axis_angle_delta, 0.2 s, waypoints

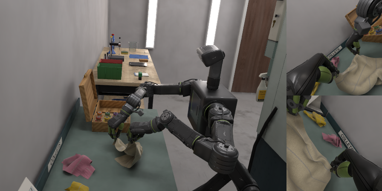R 525 50 79, 5 2 -100, 83 56 5, 0, tips 14 42 125, 24 50 126, 5 45 124, -10 43 56, -22 42 51. L 439 207 161, 30 -17 -94, -91 24 -34, 0, tips 14 -42 124, 23 -45 124, 6 -46 125, -10 -43 56, -22 -42 51. Base. Camera 484 1286 792, -7 -93 -35, -100 5 7

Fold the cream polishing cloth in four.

right position: -0.9 -1.3 2.3; rotation: 0.18 -0.12 -0.98 2.0; thumb: 0.5 3.4 -1.8; index: -0.5 -1.7 -0.8; middle: -0.1 -1.2 -0.8; ring: 0.0 0.0 0.0; little: 0.1 -0.1 0.0
left position: -0.2 -0.4 1.8; rotation: 0.36 0.81 0.46 1.0; thumb: 0.5 -3.1 -1.7; index: -0.4 1.4 -0.7; middle: -0.2 1.5 -1.0; ring: 0.0 0.0 0.0; little: 0.0 0.0 0.0
base: 0.0 0.0 0.0
